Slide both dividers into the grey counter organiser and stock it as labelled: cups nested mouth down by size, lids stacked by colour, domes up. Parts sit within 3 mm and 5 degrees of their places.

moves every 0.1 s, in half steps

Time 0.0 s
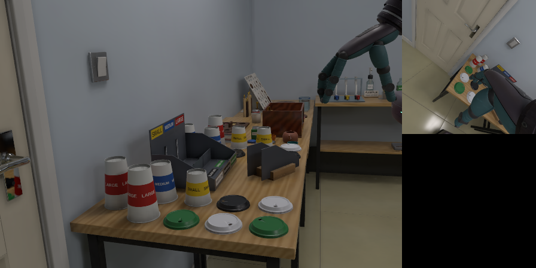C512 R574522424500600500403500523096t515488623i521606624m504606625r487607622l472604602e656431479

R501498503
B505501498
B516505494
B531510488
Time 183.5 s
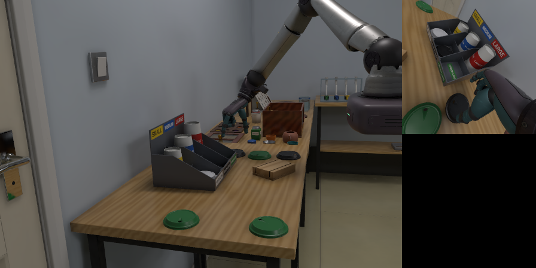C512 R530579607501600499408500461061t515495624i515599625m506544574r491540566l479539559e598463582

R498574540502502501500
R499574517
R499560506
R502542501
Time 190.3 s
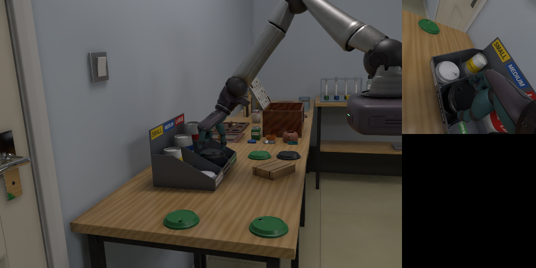C512 R505583556499600501410500457050t515502624i515591625m506544566r490541559l478541554e582459567

R500568500
R503556499
R503540499e496542529
R503528499
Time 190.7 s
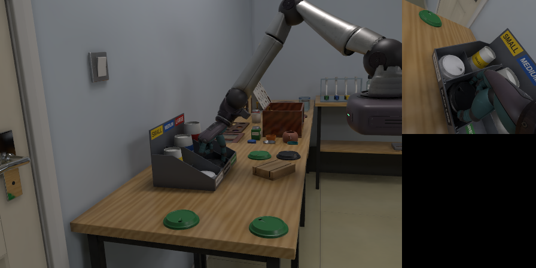C512 R505592556499600501410500457050t515502624i515591625m506544566r490541559l478541554e580468573

R503520499
R503514499
hold
hold
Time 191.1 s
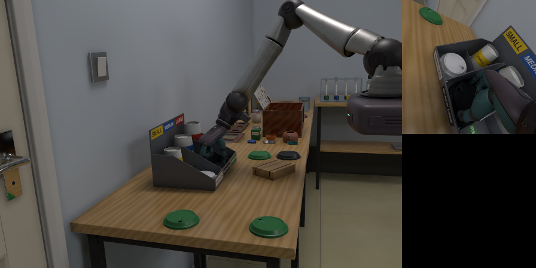C512 R505595556499600501410500457050t515502624i515591625m506544566r490541559l478541554e580471575

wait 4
R501500498
R501504498
R501506498
hold
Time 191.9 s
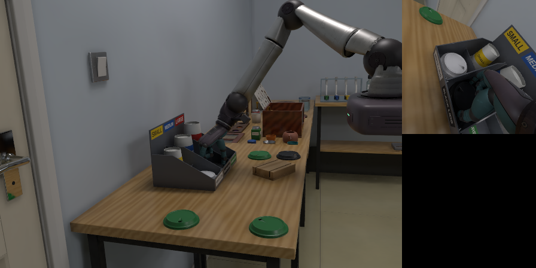C512 R505596555499600501410500457050t515502624i515591625m506544566r490541559l478541554e580472575

hold
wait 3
Rt501504500i500496500
Rt499500500i500499500
Rt500498500i500502500
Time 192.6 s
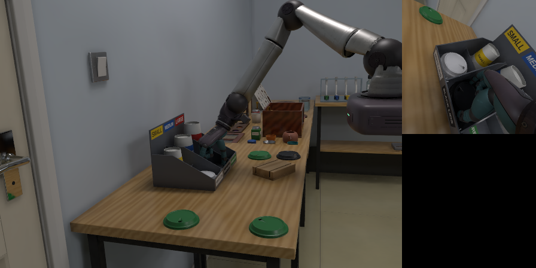C512 R505596555499600501410500457051t515502624i515591625m506544566r490541559l478541554e580472575

Rt500496500i500504500
Rt500493500i500508500m500500502r500500502l500500501
Ri500505500m500500505l501499503
Rt500497500m500500506l501498503
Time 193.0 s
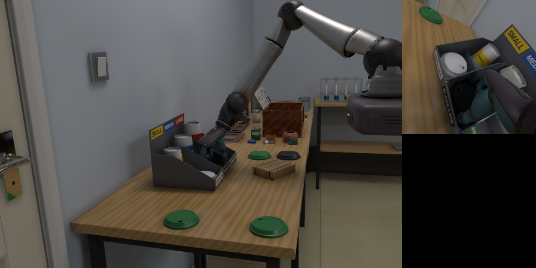C512 R505596555499600501410500457061t514495624i515599625m506544568r490541561l478540555e580472575

Rm500500505r500500502l501498503
Rt501501500m500500503r500500502l500500502
R502496501m500500502r500500502l500500502
Rr500500502
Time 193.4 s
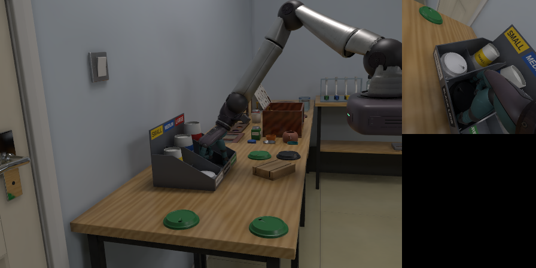C512 R505596556499600501410500457060t515495624i515598625m506543574r490541564l479539558e580472575

Rr500500502l500500501
R503488499r500500502
R504470500500502500500
R514450504500504500500
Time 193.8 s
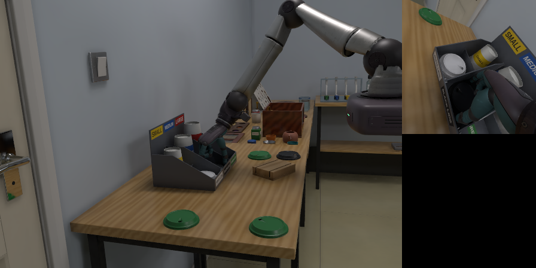C512 R505593556499600501410500457060t515495624i515598625m506544574r490541566l478539559e580470575

R529438513500506500500
R555438528500506500500
R582450542498508499500e578450521
R602466556498508499500
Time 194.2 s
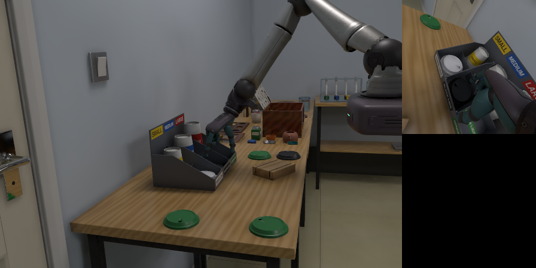C512 R514584560499600501408500461060t515495624i515598625m506544574r490541566l478539559e588461574

R613482560498510499500
R617496562498510499500
R621508562498510499500
R623518563500510500500
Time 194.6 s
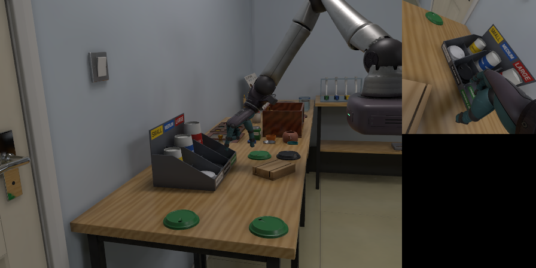C512 R533583570499600501406500466060t515495624i515598625m506544574r490541566l478539559e605458581

R626524566500510500500e610514544
R626526566500510500500e608516536
R626526566498510499500e604514528
R625526563499510497500e599512519
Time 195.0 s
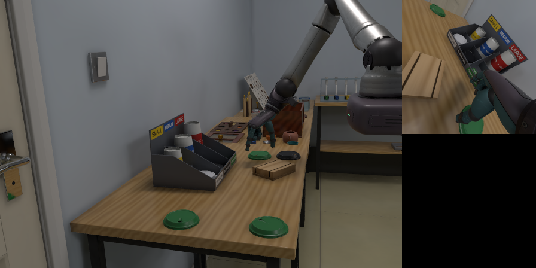C512 R554588581499600500404499472060t515495624i515598625m506544574r490541566l478539559e623461588

R624526565499510497500
R621526562501508498500
R614524559500508500500
R597520549500508500500
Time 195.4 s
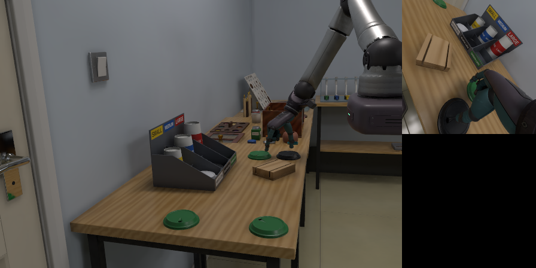C512 R573592591500600500403500476060t515495624i515598625m506544574r490541566l478539559e638463589

R574516536
R549514523
R529510515
R516506507
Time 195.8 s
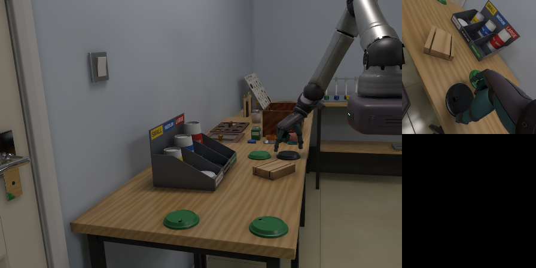C512 R581594596500600500402500478060t515495624i515598625m506544574r490541566l478539559e644464589

hold
hold
R501500498500502500500
hold
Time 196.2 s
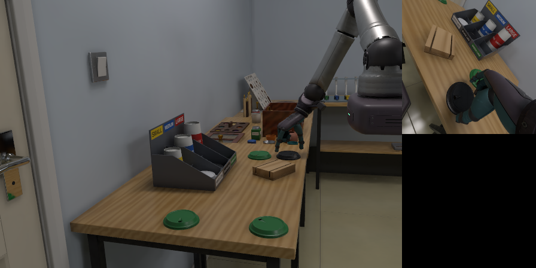C512 R582594596500600500402500479060t515495624i515598625m506544574r490541566l478539559e644464590

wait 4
R499500497
hold
hold
R497512497
R497524497501498498500
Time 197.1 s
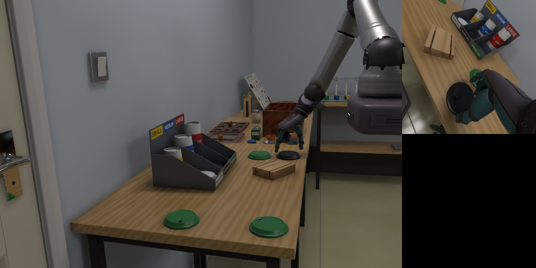C512 R582595596500600500402500479060t515495624i515598625m506544574r490541566l478539559e644465590

R497528497
R498522499e503524512
Re508516508
hold
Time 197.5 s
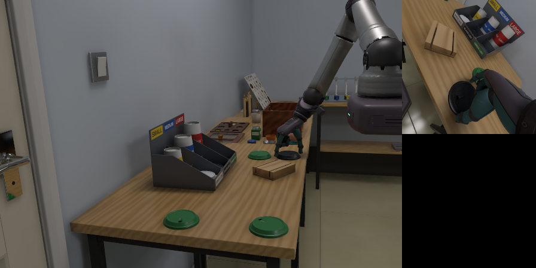C512 R581599596501600500402501478060t515495624i515598625m506544574r490541566l478539559e644468592

R501500498
hold
hold
R501500498t500507500i500489500
hold
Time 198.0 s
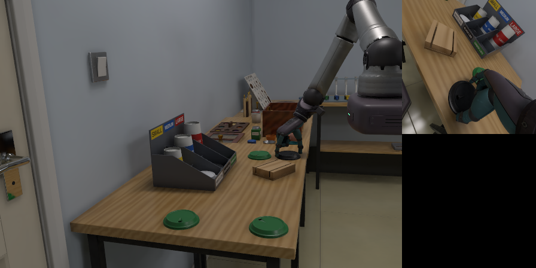C512 R581599596501600500402501478054t515499624i515592626m506544574r490541566l478539559e645469592

Rt500507501i500496500
Ri500500501
Rt500508501i500495501m500500498r500500498l501500499
Rt500506500i501492500m500500497r500500497l501500497
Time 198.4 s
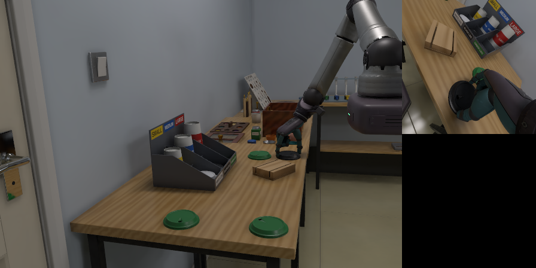C512 R581599596500600500402501478050t515502625i515591626m506544573r490541565l479539559e645469592

R499490497m500500497
R497472497500498500500i500494500m500500497r500500497l501500497
R489454491500496500500m500500497r500500497l500501498
R470440483500494500500m500500497
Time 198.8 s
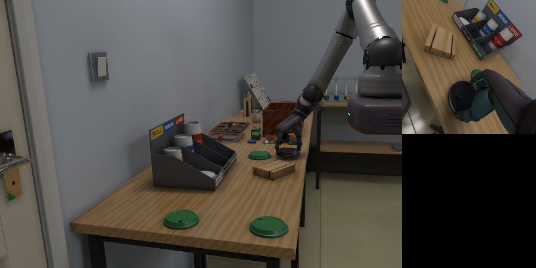C512 R580595595501600500403501477050t515501624i515590625m506544569r490540561l479540555e643465591

R446442468500494500500
R418450453500492500500m500500498r500501498l500501499
R399460443500492500500e435476485
R386466435499492502500e425484487
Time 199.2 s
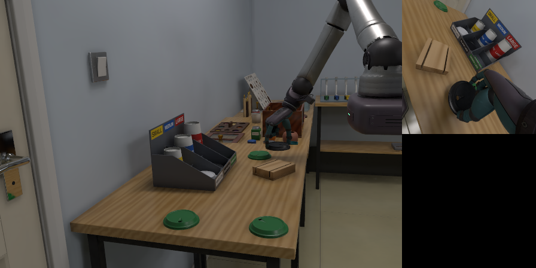C512 R567587588501600500404501473050t515502624i515590625m506544567r490541559l478541554e634458587

R383468434499492502500e419486486
R381468433499490502500e410486480
R378470434500490500500e405486474
R379470432500490500500
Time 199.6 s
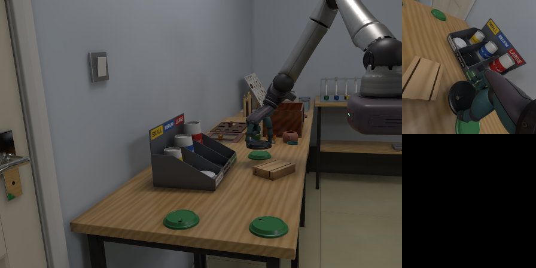C512 R547582578500600500405500468050t515502624i515590625m506544567r490541559l478541554e620456584

R379468432502490501500
R379468432501490503500
R379468432501490503500
R381470433499492502500
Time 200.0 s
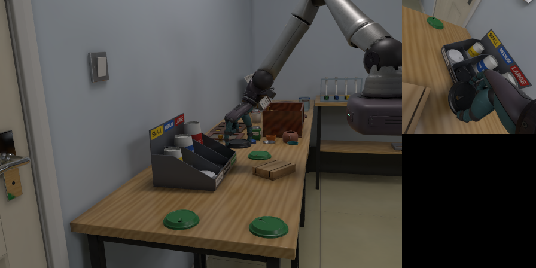C512 R527577567500600500407500463050t515502624i515590625m506544567r490541559l478541554e603453576

R386476435500492500500e407498442
R394488438500492500500
R411500448500492500500
R434508462
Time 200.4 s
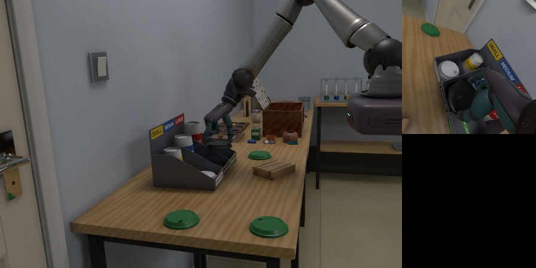C512 R510576558501600500409500458050t515502624i515590625m506544567r490541559l478541554e589454567

R458512475
R476510485501498503500
R490510493
R495504498
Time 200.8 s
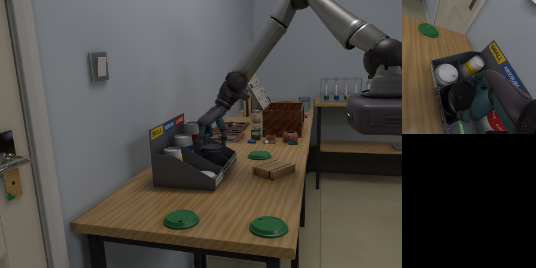C512 R506578555500600500409500457050t515502624i515590625m506544567r490541559l478541554e584456566

hold
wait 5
R504498502
hold
hold
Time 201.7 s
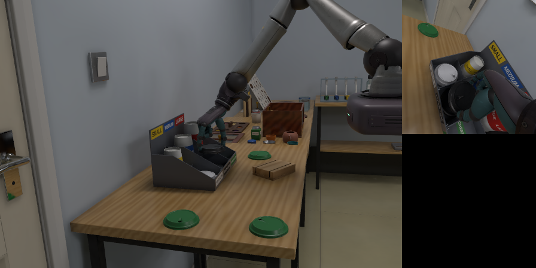C512 R505578556500600500410500457050t515502624i515590625m506544567r490541559l478541554e584457566

hold
hold
R501514498499500497500
R499530497
R499552497
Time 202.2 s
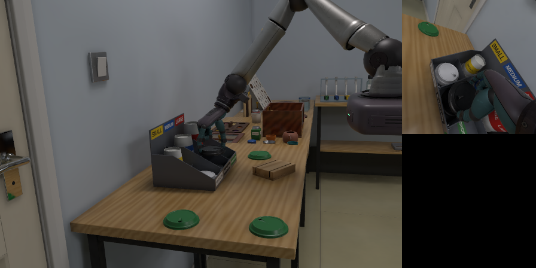C512 R505580555501600500410500457050t515502624i515590625m506544567r490541559l478541554e582458566

R501564498
R503562499e484552532
R503550499500500500500e490546528
R503536499e493534521
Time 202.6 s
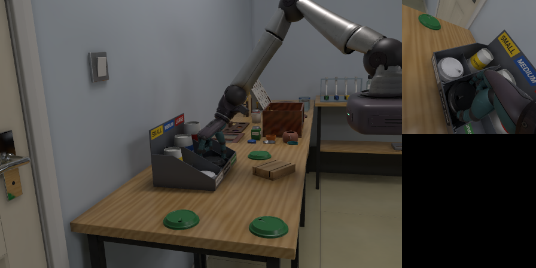C512 R505590555501600500410501457050t515502624i515590625m506544567r490541559l478541554e580466571

R503526499e495526515
R503518499e496518509
R500510500e497514507
R501506498
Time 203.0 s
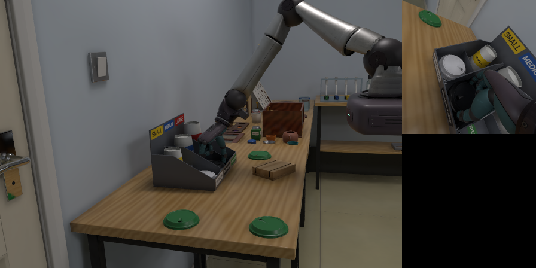C512 R505593555501600500409501457050t515502624i515590625m506544567r490541559l478541554e579469573

hold
R503500499
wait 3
R500500500
R500504500
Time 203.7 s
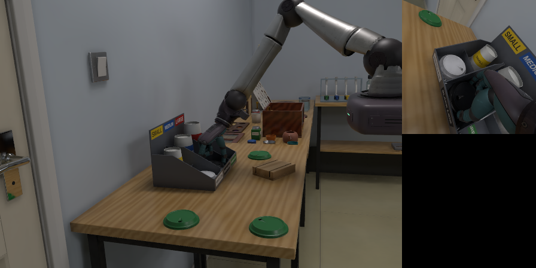C512 R505593555501600500409501457050t515502624i515590625m506544567r490541559l478541554e579470573

R501506498
hold
R501502498
hold
